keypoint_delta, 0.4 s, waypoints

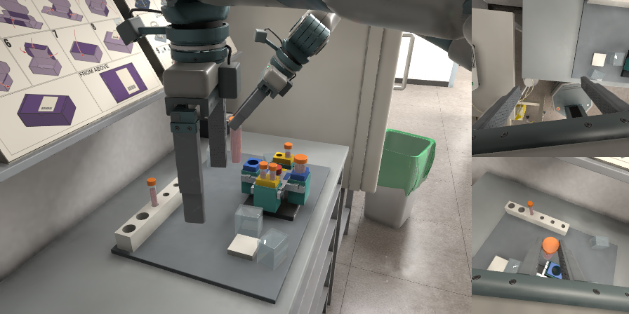R -8 329 851, -63 77 8, 14 1 99, 33. L -43 254 429, 0 100 0, 16 0 99, 128. Base. Camera 1484, -1 45 89, 100 2 0

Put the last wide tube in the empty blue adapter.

R546511531502502505500501495 L500500501500500499500500499 B500500500
